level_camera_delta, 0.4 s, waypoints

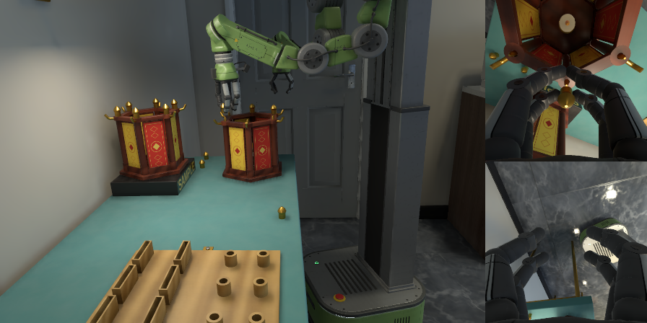R 192 263 1972, 0 100 0, 96 0 -27, 51, tips 18 -33 147, 18 33 147, -18 32 146, -18 -32 146. L -61 213 1258, 3 100 1, 40 0 -92, 0, tips 18 6 146, 18 -7 146, -18 -14 147, -18 16 147. Base. Camera 455, -2 31 95, 100 6 0

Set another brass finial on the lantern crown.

R501500500500500500500t500499500i500500500m500500500r500500500 L501504500500500500500t500498499i500503498m500506498r500494498 B500500500
